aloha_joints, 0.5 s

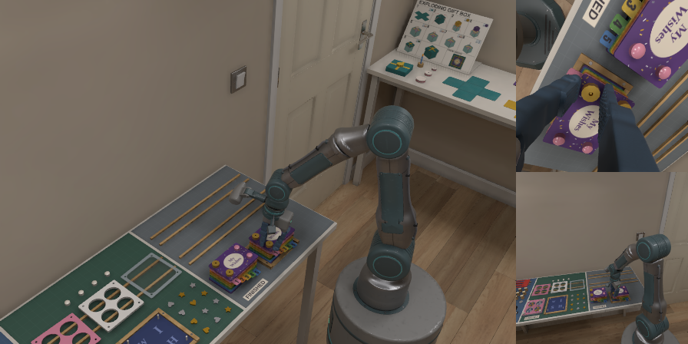R joints 2 5 134 -1 32 91, 417 -18 881, 15 -1 -99, 99 -5 15, 30. Torso joints 58. Base. Camera 90 1227 2148, 22 -76 -61, -95 -31 4
[0.041, 0.088, 2.344, -0.014, 0.560, 1.596, 0.33, 0.058, 0.000, 0.000, 0.000]

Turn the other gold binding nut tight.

[0.096, 0.110, 2.314, 0.208, 0.660, 0.256, 0.33, 0.058, 0.000, 0.000, 0.000]
